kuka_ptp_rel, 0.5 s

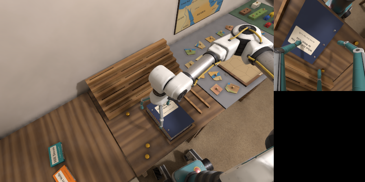R joints 92 16 -94 122 85 -85 1, 417 99 859, -1 4 -100, -26 97 4, 149, tips 0 -81 200, 70 40 199, -71 41 200. Torso joints 303. Base. Camera 125 276 1607, 52 -15 -84, -41 -91 -9

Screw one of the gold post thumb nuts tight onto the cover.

PTP_REL {A1 -0.36, A2 -16.38, A3 -0.98, A4 -27.20, A5 1.98, A6 -0.23, A7 -26.59}
GRIP(103.2)
SET_thumb({thumb_x 0.0, thumb_y 20.7, thumb_z 0.0})
SET_index({index_x -18.1, index_y -10.1, index_z -0.1})
SET_middle({middle_x 16.7, middle_y -10.0, middle_z -0.1})
